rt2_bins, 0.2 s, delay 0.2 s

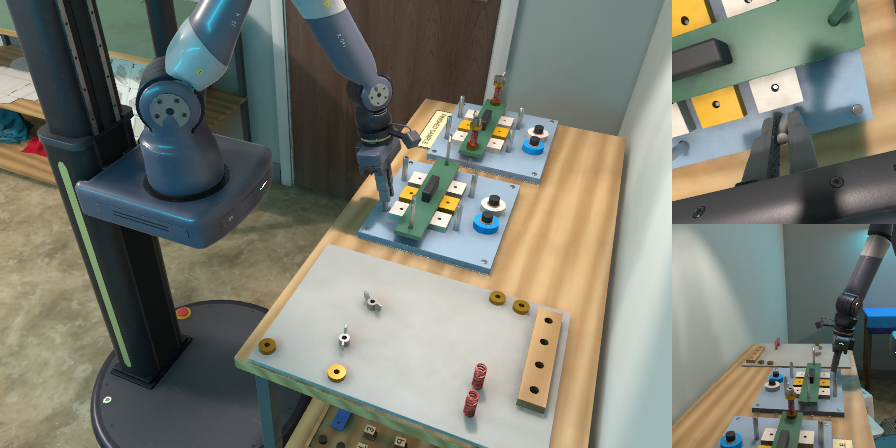R 407 185 842, 21 0 -98, -1 -100 0, 11. Base. Camera 697 -754 1531, -31 72 -62, 92 40 1

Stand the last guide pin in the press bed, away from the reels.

0 128 129 128 127 127 128 195 128 128 128
